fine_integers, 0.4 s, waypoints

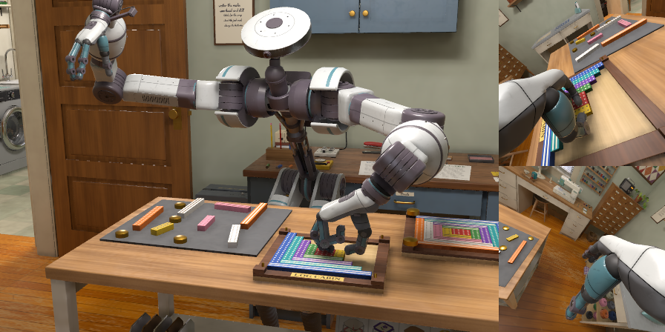R 632 -406 1258, 0 0 -100, 100 0 0, 119, tips 21 -14 152, 30 130 154, 6 130 155. L 852 480 887, -6 -5 -100, -25 97 -3, 11, tips 24 -35 133, 26 -77 135, 9 -56 79. Base. Camera 2043 883 1383, -86 -45 -23, -46 89 -1
63166,-40627,125816,-22177,-22209,-40,11900,2132,-1357,15192,2994,12958,15361,577,13026,15452,85163,47989,88663,3900,-30481,639,1075,2443,-3533,13337,2625,-7739,13539,868,-5557,7894,0,0,0

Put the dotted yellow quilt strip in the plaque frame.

63177,-40619,125816,-22177,-22209,-39,11900,2125,-1353,15192,2996,12954,15362,572,13022,15453,85146,47945,89421,3903,-30482,631,1459,2449,-3349,13343,2557,-8185,13551,866,-5559,7884,0,-3,0
